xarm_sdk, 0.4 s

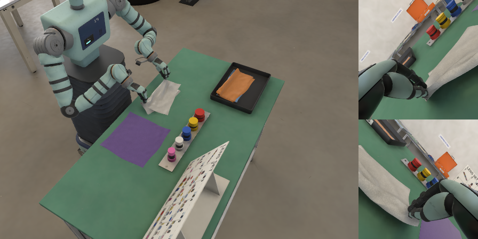R 439 -85 55, 27 1 -96, 96 1 27, 0, tips 12 34 105, 19 38 104, 3 42 107. L 437 124 54, 27 0 -96, -96 -1 -27, 0, tips 13 -36 105, 18 -47 106, 3 -42 105. Base. Camera 1101 -897 1103, -32 57 -76, 87 49 0
right.set_servo_cartesian([439.4, -84.7, 54.9, 164.4, -0.2, 90.7])
right.set_gripper_position(0)
right.move_thumb(11.9, 33.9, 105.3)
right.move_index(19.0, 37.5, 103.8)
right.move_middle(3.5, 42.5, 106.6)
left.set_servo_cartesian([437.1, 123.7, 54.4, -164.5, -0.3, -89.5])
left.set_gripper_position(0)
left.move_thumb(13.2, -36.1, 105.4)
left.move_index(18.4, -46.7, 105.7)
left.move_middle(3.1, -42.1, 105.1)
base.move(0.0, 0.0, 0.0)

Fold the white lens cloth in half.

right.set_servo_cartesian([422.5, -84.7, 40.3, 166.7, -0.1, 90.7])
right.move_thumb(14.0, 46.5, 101.0)
right.move_index(17.1, 32.2, 101.1)
right.move_middle(3.9, 36.3, 103.5)
left.set_servo_cartesian([420.7, 123.7, 40.3, -166.7, 0.1, -89.3])
left.move_thumb(13.4, -49.2, 100.7)
left.move_index(17.1, -39.7, 102.5)
left.move_middle(3.4, -39.0, 103.5)
